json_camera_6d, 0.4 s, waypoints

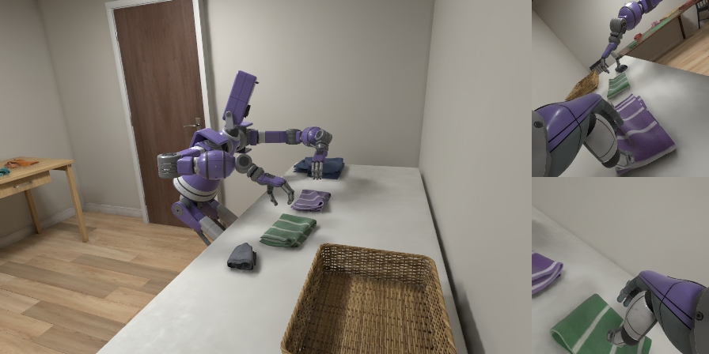R 70 99 1315, 32 92 23, 90 -22 -38, 50, tips 15 14 124, 21 79 125, 4 79 125, -13 80 122. L 260 -5 1663, 0 99 17, 34 -16 93, 50, tips 15 -14 125, 21 -79 125, 4 -79 125, -13 -80 121. Base. Camera 1393, -5 -95 -30
{"right": {"position": [0.070, 0.099, 1.315], "rotation": [0.299, -0.323, 0.898, 0.900, -0.218, -0.378], "gripper": 0.050, "thumb": [0.015, 0.014, 0.124], "index": [0.021, 0.079, 0.125], "middle": [0.004, 0.079, 0.125], "ring": [-0.013, 0.080, 0.122]}, "left": {"position": [0.260, -0.005, 1.663], "rotation": [-0.940, -0.056, 0.335, 0.340, -0.162, 0.926], "gripper": 0.050, "thumb": [0.015, -0.014, 0.125], "index": [0.021, -0.079, 0.125], "middle": [0.004, -0.079, 0.125], "ring": [-0.013, -0.080, 0.121]}, "base": [0.000, 0.000, 0.000]}

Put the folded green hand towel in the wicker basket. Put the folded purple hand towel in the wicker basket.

{"right": {"position": [0.092, 0.102, 1.331], "rotation": [0.703, -0.286, 0.651, 0.664, -0.064, -0.745], "gripper": 0.050, "thumb": [0.015, 0.014, 0.124], "index": [0.021, 0.079, 0.125], "middle": [0.004, 0.079, 0.125], "ring": [-0.013, 0.080, 0.122]}, "left": {"position": [0.260, 0.004, 1.664], "rotation": [-0.938, -0.063, 0.342, 0.347, -0.136, 0.928], "gripper": 0.050, "thumb": [0.015, -0.014, 0.124], "index": [0.021, -0.079, 0.125], "middle": [0.004, -0.078, 0.125], "ring": [-0.013, -0.080, 0.121]}, "base": [0.000, 0.000, 0.000]}
